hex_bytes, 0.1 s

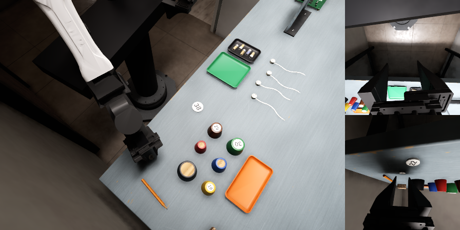R -82 587 127, 41 69 -60, 83 -1 55, 31. L -8 504 644, 2 100 -3, 53 2 85, 75. Camera 611, -3 92 40, 100 3 0

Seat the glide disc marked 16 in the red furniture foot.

8117FD80B80380B80396C800800800800800800000
